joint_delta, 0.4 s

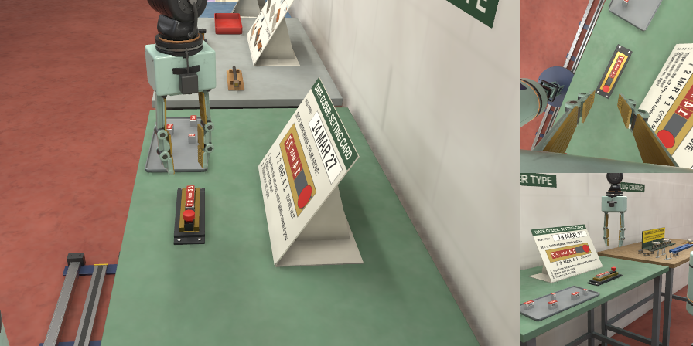R joints 54 19 128 0 32 107, 354 -449 195, 1 -1 -100, 31 -95 1, 60. Torso joints 158. Camera -664 -506 758, 86 -8 -51, -8 -100 2

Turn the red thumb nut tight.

R500501496500508500500
